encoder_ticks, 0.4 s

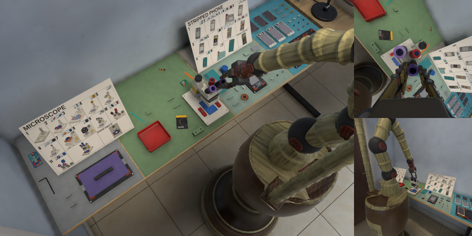R joints 11 -18 33 132 4 8 -64, 435 -78 1053, 42 -8 -90, 67 -64 37, 30. Torso joints 278. Base. Camera 119 619 2092, 29 -35 -89, -73 -68 3
2177,1842,2426,3544,2088,2137,1322,30,278,0,0,2048

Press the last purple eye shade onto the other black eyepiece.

2177,1846,2429,3541,2091,2134,1320,0,278,0,0,2048
